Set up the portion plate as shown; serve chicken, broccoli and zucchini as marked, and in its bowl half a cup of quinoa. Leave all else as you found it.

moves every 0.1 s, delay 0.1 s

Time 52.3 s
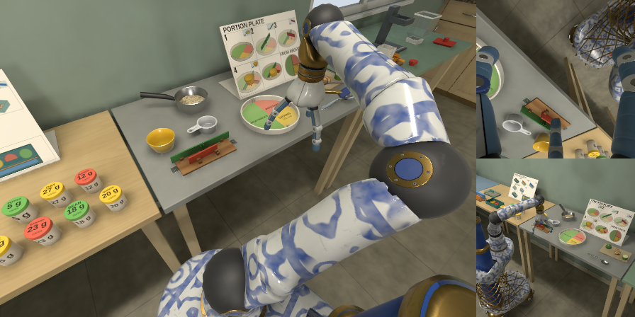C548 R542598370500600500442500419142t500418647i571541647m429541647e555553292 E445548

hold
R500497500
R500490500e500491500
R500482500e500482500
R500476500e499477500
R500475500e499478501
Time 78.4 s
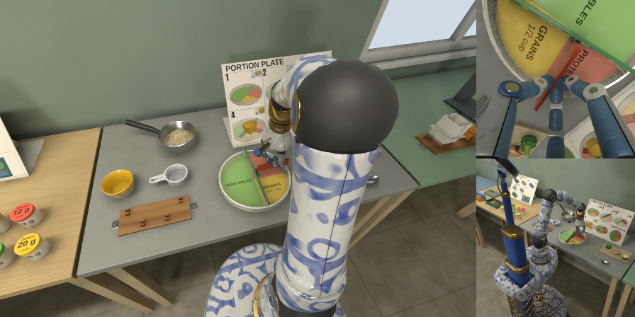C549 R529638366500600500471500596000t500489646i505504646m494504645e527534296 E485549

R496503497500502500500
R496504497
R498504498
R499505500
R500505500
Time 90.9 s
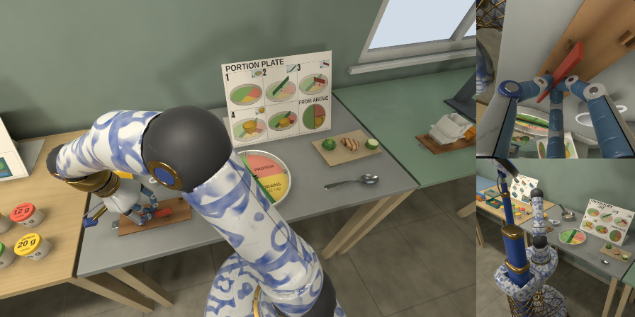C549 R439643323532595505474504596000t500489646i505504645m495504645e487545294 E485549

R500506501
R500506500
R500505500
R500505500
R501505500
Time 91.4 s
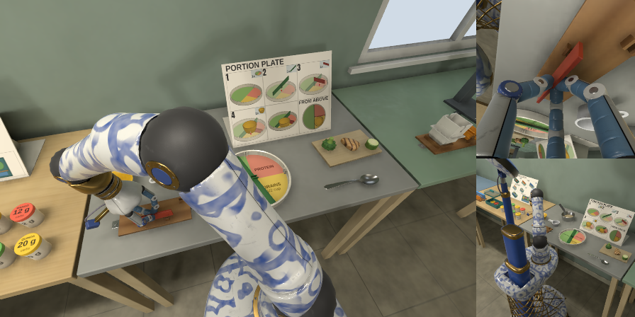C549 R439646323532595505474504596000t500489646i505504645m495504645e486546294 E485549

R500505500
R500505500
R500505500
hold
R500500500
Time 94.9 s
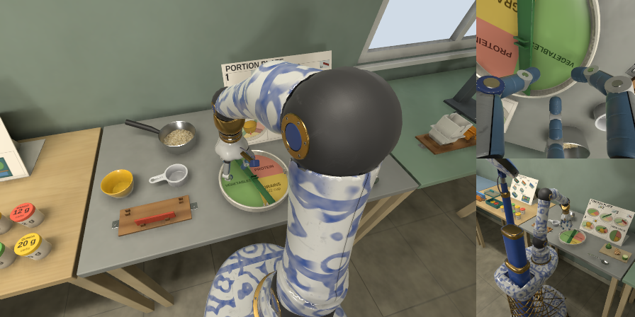C549 R499636359502600505403503475045t500469647i527515646m473515647e524532290 E485549

R520507512497483500500
R512510507498487499500
R505511503499491499500
R502507501500495500500
hold
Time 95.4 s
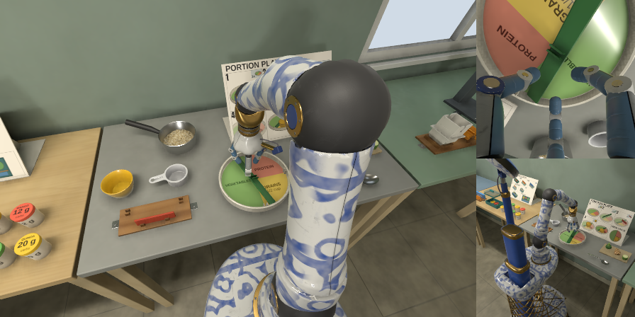C549 R508640364500600500414500449045t500469647i527515646m473515647e525534297 E485549

hold
hold
R499501500
R500503499
R500504499
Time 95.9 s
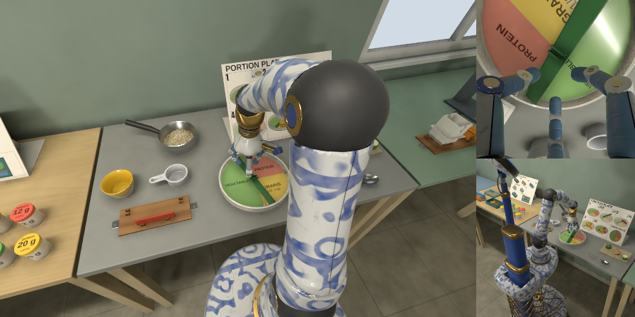C549 R508641364500600500415500448045t500469647i527515646m473515647e525534297 E485549

R501505499
R500506499
R500506499
R500505499
R501505499500501499500
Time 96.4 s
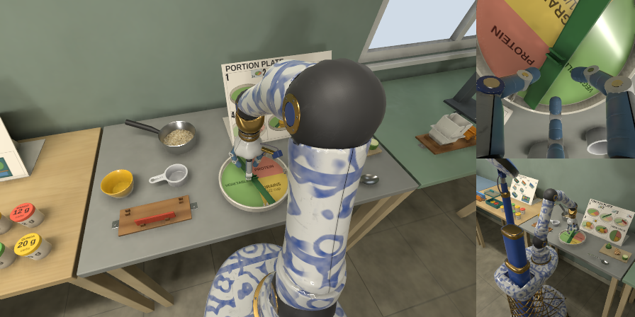C549 R508644364500600500415500448045t500469647i527515646m473515647e525535298 E485549

R501506500
R500506500500500500500
R500506500
R500505500
R500505500
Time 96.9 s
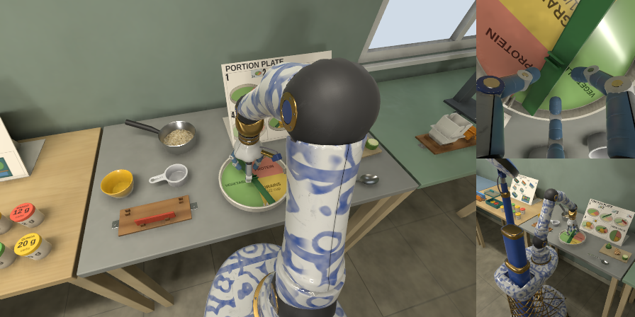C549 R508647364500600500415500448045t500469647i527515646m473515647e525535300 E485549

R500506500
R500506500
R500505500
R500505500
R501506500
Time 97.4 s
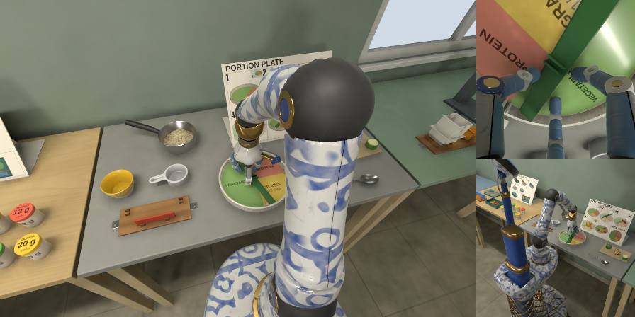C549 R508650364500600500415500448045t500469647i527515646m473515647e524536301 E485549

R501506500
R500503500
hold
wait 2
R501500501t500506500i496498500m505497500
R502500501t500511500i491495500m509495500
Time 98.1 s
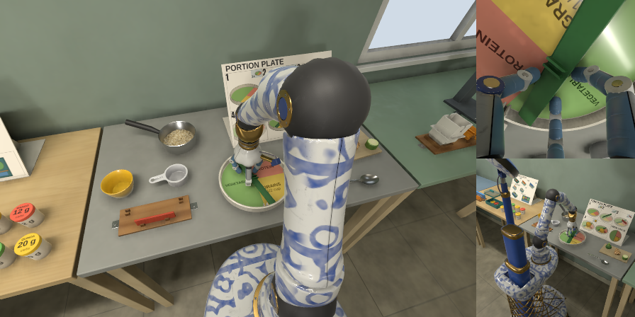C549 R508652364500600500415500448045t500469647i527515646m473515647e524537303 E485549

R503499501t500504499i495497499m506497498
R503499501t500501500i499500500m502499500
R503499502i497498500m503498500
R503499502t500504499i496497499m504497499
R503498502t500510496i488493495m512493494
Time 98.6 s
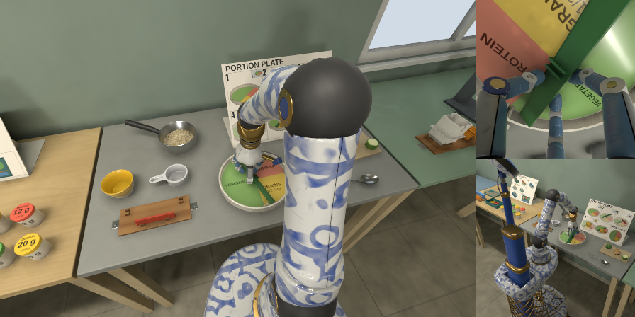C549 R510652364500600500415500448032t500476647i521512646m480512647e525537303 E485549

R502498502t500516493i482490490m517490490
R501499501
Rt500505499i495497498m505497498
Rt500505499m503498500
Rt500506498i496497499m504497499
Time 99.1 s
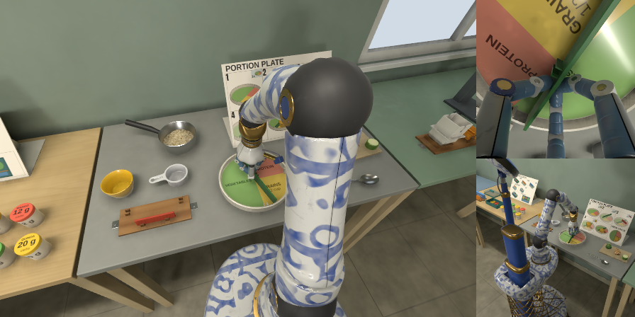C549 R511651365500600500415500448003t500487642i507504640m493504640e525537303 E485549

Rt500507497i494496497m506495497
Rt500507497i493495496m507494496
R501499500t500509496i491494495m509493495
R500494500t500510495i490493494m510493494
R500489500t500512495i489493493m511492493
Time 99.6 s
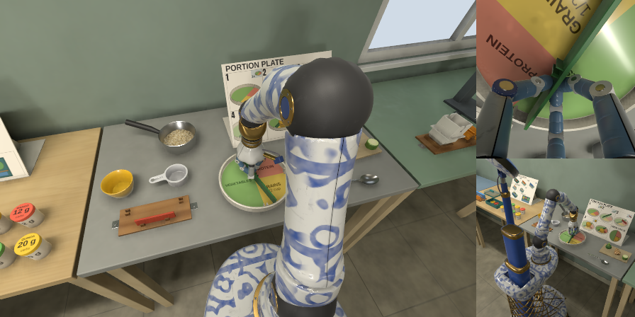C549 R511651365500600500415500448002t500488643i506504641m494504642e525537303 E485549

R500484500500501500500t500513494m512492492
R501483501500503500500t500514493i487492491m514491490
R502488501499508500500t500515492i486491490m515490489
R502494501499512500500i485490490m516490489
R502497502500513500500t500516491i484489489m517489488
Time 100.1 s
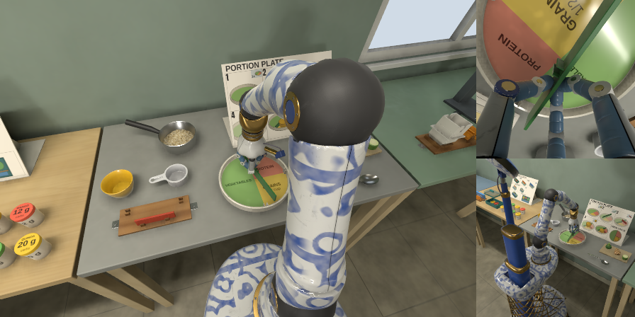C549 R511644365500600500412500453001t500489644i506505642m494505642e526535299 E485549

R502498502500512500500t500517490i483489487m518488486
R502499501500510500500t500518489i482488486m519488485
R501499501500508500500t500519489i481488485m520487484
R501499500500505500500t500520488i480487484m520487483
Ri480487483m521486482
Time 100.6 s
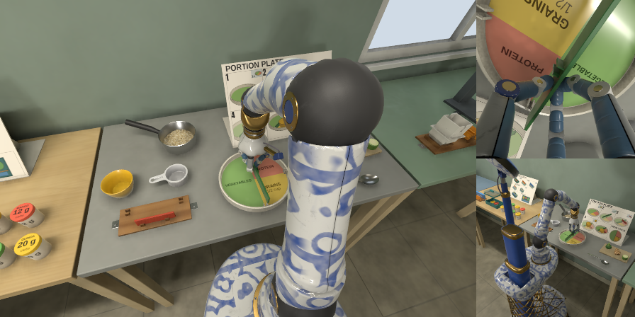C549 R512643366500600500404500472001t500489644i506505642m495505642e525535299 E485549

hold
hold
R500501500
R500502500499500500500
R500503500499500499500
R500503500499500499500
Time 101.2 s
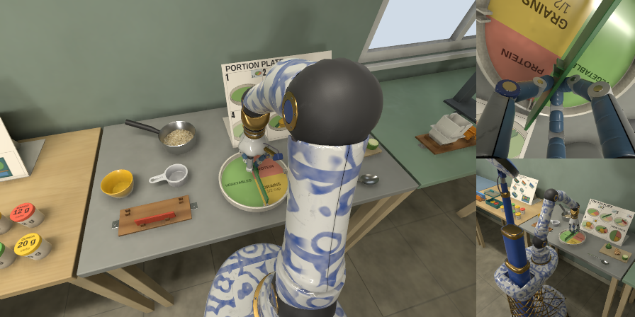C549 R512644366500600499404500473001t500489644i505505642m495505642e525535300 E485549

R500503500
R500504500
R500505500
R500505500
R500505500
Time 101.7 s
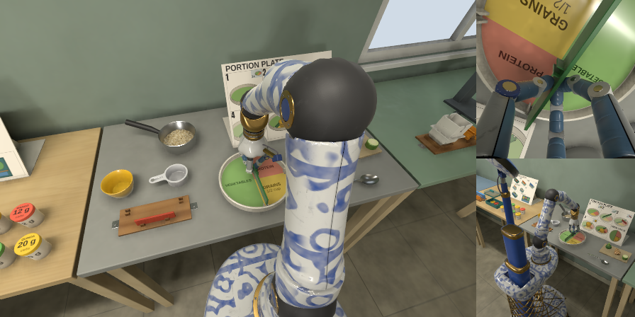C549 R512646366501600498404501473001t500489644i505505642m495505642e525536301 E485549

R500505500
R500505500
R500505500
R500505500
R500505500
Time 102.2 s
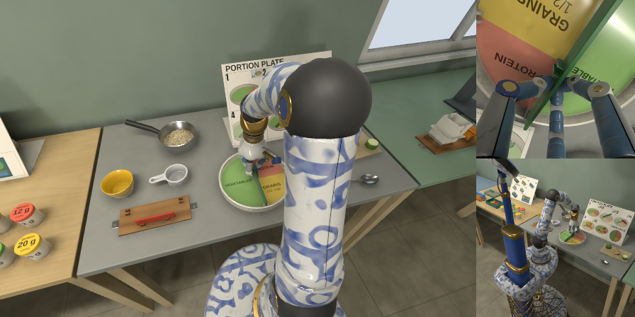C549 R512649366501600498404501473001t500489644i505505642m495505642e525537303 E485549

R500504500
R500504500
R500504500
hold
Rm521486483
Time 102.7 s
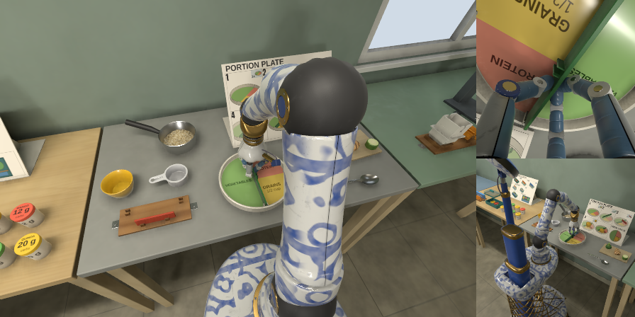C549 R512651366501600498404501473000t500489644i505505642m495505642e524537304 E485549

R500500500
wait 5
Rt500511494i489493492m511493492
R500501500t500499500i499500500m501500500
Ri501500500m499500500
R500500500t500499500i501501500m499501500
Rt500499500i501501500m499501500
R500497500t500498500i502501500m498501500
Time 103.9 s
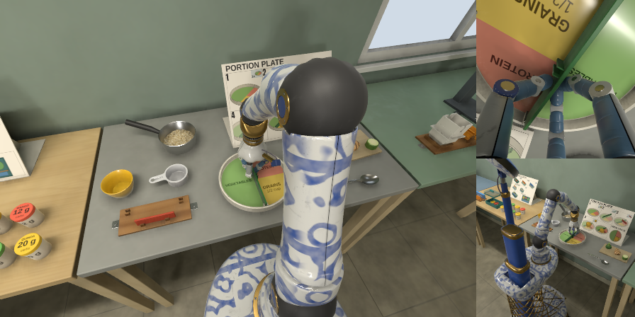C549 R512651366501600498404501473005t500487645i507506643m493506643e524537304 E485549

R500490500t500492501i507503502m492504502
R500481500500501500500t500491501i509504502m490504502
R498473499500504500500i509504503m491504503
R495468497499508500500t500497501i507503502m494502502
R488470493499513500500
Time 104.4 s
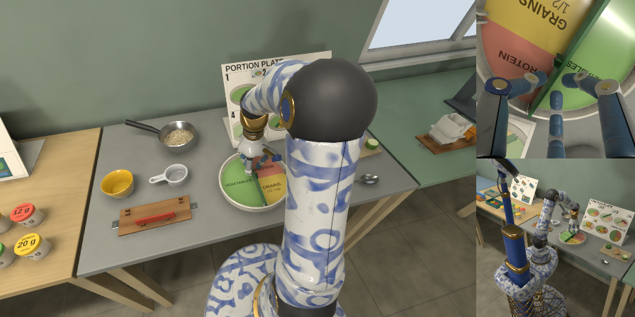C549 R512644366501600499403501476023t500478646i515510645m484510645e525536300 E485549

R480476488500517500500
R473485485500518500500m498501500
R469492482500518501500
R467498481500519501500
R467500481500519500500
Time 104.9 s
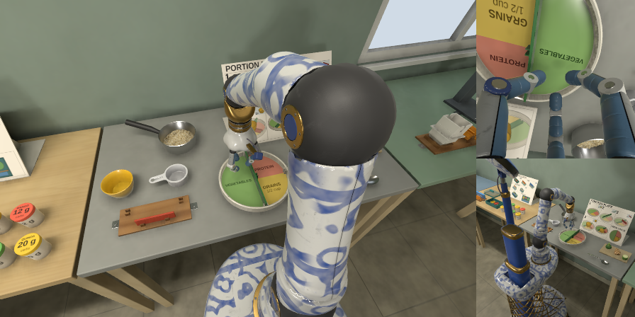C549 R501633359501600498400501504029t500477647i519512646m480512646e524533291 E485549

R467500481500519500500
R466500481500519501500
R466500480500518501500
R466500480500518501500
R467500481500519501500
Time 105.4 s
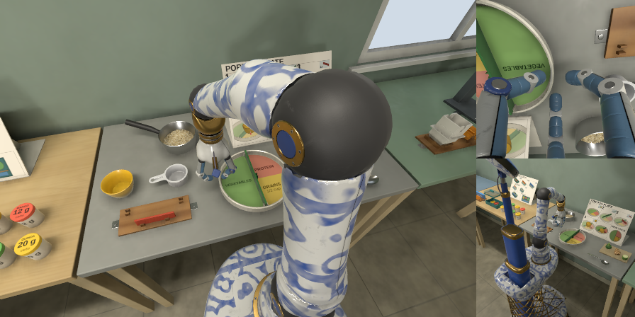C549 R483633349501600499408501538030t500477647i519512646m480512646e520532288 E485549

R467499481500519501500
R466499481500519501500
R466500480500519501500
R466500480500518501500
R467500481500518501500
